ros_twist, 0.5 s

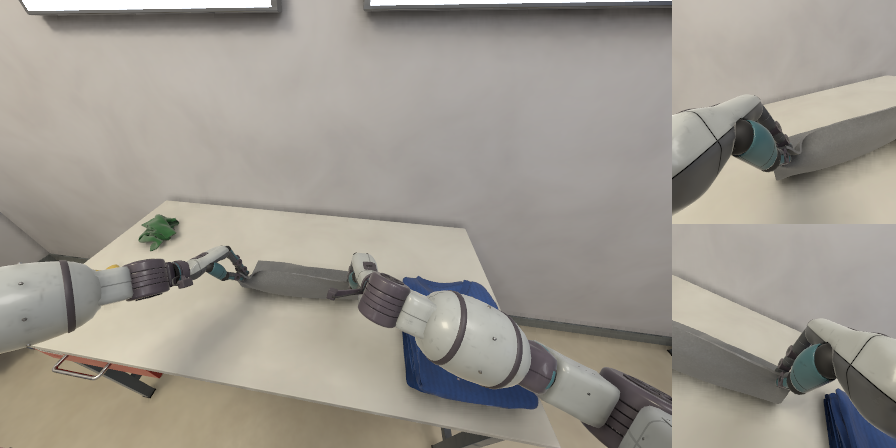R 580 17 934, 22 20 -95, 97 -1 22, 0, tips 21 49 154, 31 63 155, 3 60 154. L 576 382 913, 21 -43 -88, -97 1 -23, 0, tips 19 -49 153, 30 -64 155, 4 -62 155. Base. Head 8 40. Camera 165 12 1510, 76 11 -64, 14 -99 0

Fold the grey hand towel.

right_twist: {linear: {x: 0.043, y: 0.000, z: -0.045}, angular: {x: 0.01, y: 0.36, z: 0.00}}
right_gripper: {position: 0.000}
right_thumb: {thumb_x: 0.000, thumb_y: 0.000, thumb_z: 0.000}
right_index: {index_x: 0.000, index_y: 0.000, index_z: 0.000}
right_middle: {middle_x: 0.000, middle_y: 0.000, middle_z: 0.000}
left_twist: {linear: {x: 0.035, y: 0.001, z: -0.036}, angular: {x: 0.00, y: 0.35, z: 0.00}}
left_gripper: {position: 0.000}
left_thumb: {thumb_x: 0.000, thumb_y: 0.000, thumb_z: 0.000}
left_index: {index_x: 0.000, index_y: 0.000, index_z: 0.000}
left_middle: {middle_x: 0.000, middle_y: 0.000, middle_z: 0.000}
cmd_vel: {linear: {x: 0.000, y: 0.000}, angular: {z: 0.000}}
head: {pan: 0.00, tilt: 0.00}
